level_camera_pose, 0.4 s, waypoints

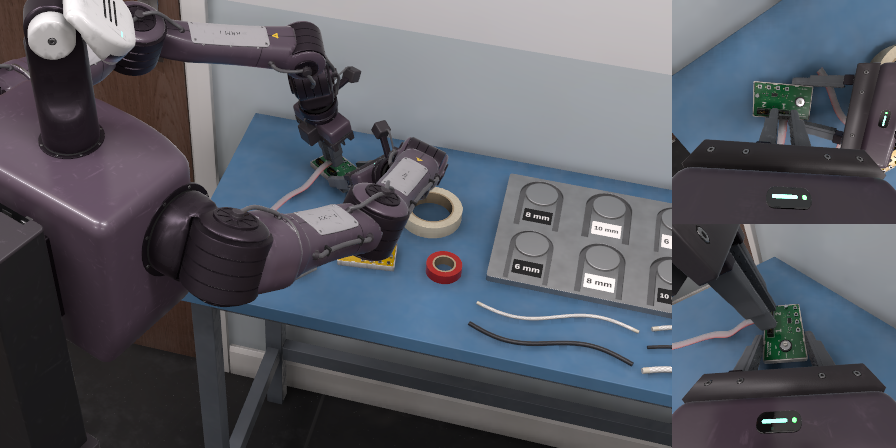R 56 1381 1590, -53 55 65, 77 0 63, 59. L 26 1342 1597, 20 97 16, 63 0 -77, 16. Base. Camera 1398, 2 69 72, 100 -2 0
R514845647447555565577500563059 L506836649520597516563500423016 B500500500

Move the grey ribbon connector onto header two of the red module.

R514846647447556564577500564080 L506836649520597516564500423000
